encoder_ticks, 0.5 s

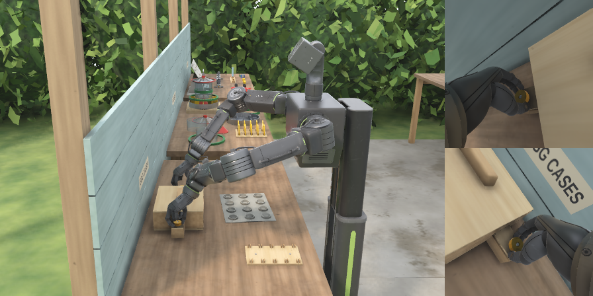R joints 90 46 -126 94 49 -26 58, 563 -216 59, -1 -1 -100, 93 36 -1, 26, tips 13 19 104, 21 57 105, 5 58 105, -8 33 55, -18 33 50. L joints 80 28 -111 93 40 -72 107, 562 119 60, -1 0 -100, -92 -39 1, 28, tips 13 -19 105, 20 -60 105, 5 -60 105, -9 -33 55, -18 -33 50. Torso joints 786. Base. Camera 438 1704 882, -3 -95 -32, -100 3 0
3076,2577,612,3120,2603,1748,2709,26,13,19,104,21,57,105,5,58,105,-8,33,55,-18,33,50,2958,2367,786,3109,2503,1234,3266,28,13,-19,105,20,-60,105,5,-60,105,-9,-33,55,-18,-33,50,786,0,0,2048

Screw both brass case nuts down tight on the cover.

2947,2546,797,3158,2453,1350,3138,7,18,62,82,17,36,97,4,38,95,-8,34,52,-17,34,48,3034,2445,677,3136,2499,1592,2929,6,18,-63,81,17,-37,97,4,-38,95,-8,-34,51,-17,-33,46,786,0,0,2048
